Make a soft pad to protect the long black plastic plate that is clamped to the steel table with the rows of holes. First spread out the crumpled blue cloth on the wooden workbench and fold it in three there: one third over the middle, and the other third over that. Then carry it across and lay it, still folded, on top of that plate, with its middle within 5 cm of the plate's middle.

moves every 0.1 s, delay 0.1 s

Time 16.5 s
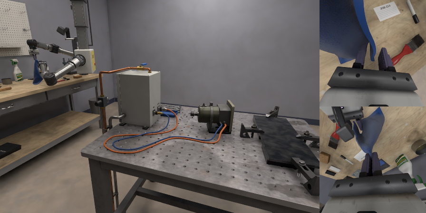C518 R148545801500600500418500443004e165517879 L167584800460564565585500552034e233583710

hold
hold
L500500500
hold
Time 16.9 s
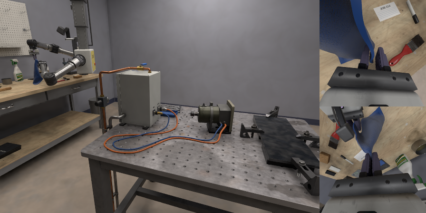C518 R148545801500600500418500443004e165517879 L167584800460564565585500552010e233583710

hold
hold
hold
hold
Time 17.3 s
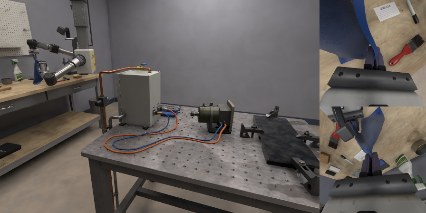C518 R148545801500600500418500443004e165517879 L167584800460564565585500552003e233583710

hold
R496501501500504500500 L489497489496504500500
R492503503500510500500 L479493478491509499500
R488504504500513500500 L472490471487511498500
R487504504500514500500 L470489469486512499500
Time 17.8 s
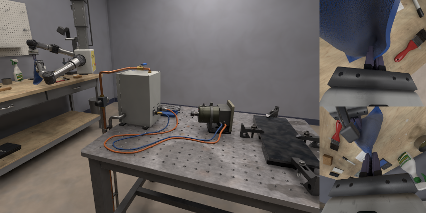C518 R144546803500600500410500456004e165518880 L158581791469574560591505541003e229578710

R488504505500515500500 L470489469486513499500
R489505505500515500500 L470488469486514499500
R488505505500515500500 L470487471486513499500
R487504505500515500500 L469486474486513499500
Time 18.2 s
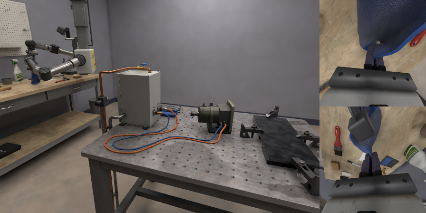C518 R140548804500600500403500474004e165518880 L147576780480584551597509523003e219569714

R488504505500516500500 L469485476486513499500
R488505505500515500500 L469484479485513499500
R488505505500515500500 L468482482485513499500
R488504505500515501500 L467480485485513499500
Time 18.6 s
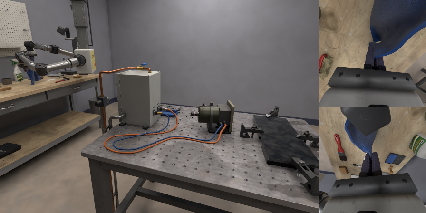C518 R134550807500600500400500499004e164519881 L132568769492594533600509498003e206558723

R488504505500515501500 L467478488486513499500
R488504505500515500500 L467477490486513499500
R489505504500515500500 L466476491485513500500
R489505504500515500500 L467476492485513500500
